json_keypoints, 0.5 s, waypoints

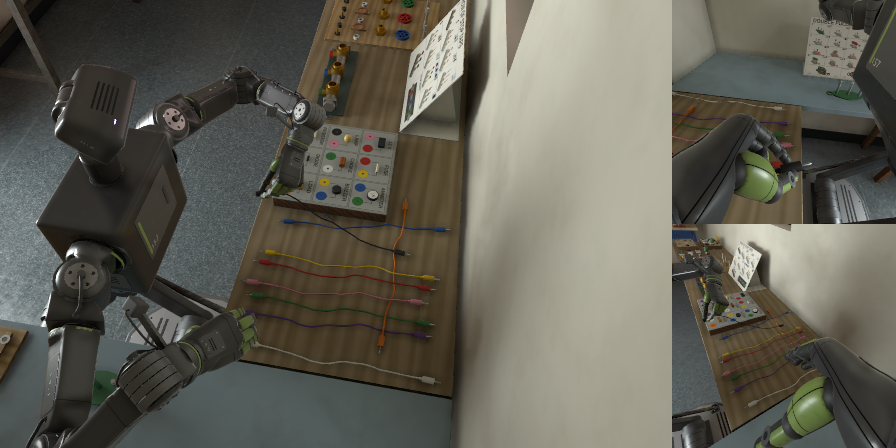R 323 -279 378, -31 39 -87, 77 64 1, 96, tips 15 -12 123, 21 106 124, 4 106 125, -13 107 122, -28 104 102. L 284 188 188, -60 -25 -76, -37 93 -1, 1, tips 17 -36 124, 16 -59 125, 7 -45 63, -10 -43 56, -22 -42 51. Base. Camera 578 -639 1247, -8 58 -81, 99 16 2
{"right": {"points": [360.4, -325.2, 481.9, 278.3, -316.0, 377.3, 367.5, -241.9, 378.1], "thumb": [14.9, -12.1, 123.1], "index": [21.1, 105.7, 124.2], "middle": [4.0, 106.3, 125.3], "ring": [-12.5, 106.7, 121.6], "little": [-28.1, 104.4, 102.2]}, "left": {"points": [356.0, 217.3, 279.5, 279.6, 197.7, 188.4, 287.4, 178.1, 188.6], "thumb": [16.5, -35.8, 123.7], "index": [15.9, -58.6, 125.0], "middle": [6.8, -45.1, 63.4], "ring": [-9.8, -42.8, 56.5], "little": [-22.0, -41.7, 51.5]}, "base": [0.0, 0.0, 0.000]}

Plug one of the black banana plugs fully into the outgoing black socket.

{"right": {"points": [360.3, -325.2, 481.9, 278.1, -316.1, 377.4, 367.4, -242.0, 378.0], "thumb": [14.9, -12.0, 123.1]}, "left": {"points": [325.1, 240.2, 404.1, 262.1, 201.9, 308.9, 274.7, 186.4, 309.0], "thumb": [18.5, -51.9, 118.6], "index": [18.8, -43.6, 119.0], "middle": [6.8, -45.2, 62.2], "ring": [-9.8, -42.9, 56.1], "little": [-21.7, -41.7, 51.4]}, "base": [0.0, 0.1, 0.000]}
